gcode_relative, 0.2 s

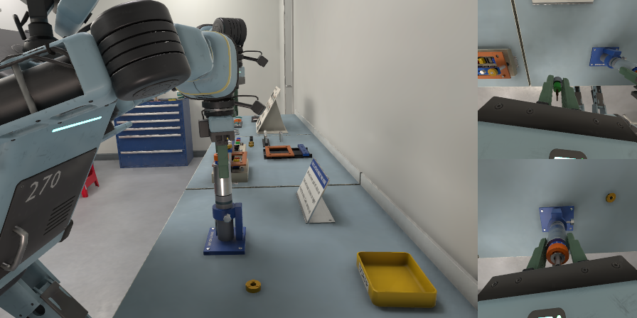R 425 101 175, 1 -1 -100, 24 -97 1, 38. L 426 324 275, -1 0 -100, -18 -98 0, 16. Base. Camera 543 -631 386, -11 96 -25, 99 10 -4

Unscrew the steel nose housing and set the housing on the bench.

T1 G91 G1 X-0.7 Y-0.2 Z0.1 A0.1 B0.2 C23.2 S28.4
T2 G91 G1 X0.0 Y0.0 Z0.0 A0.0 B0.0 C0.0 S0.0
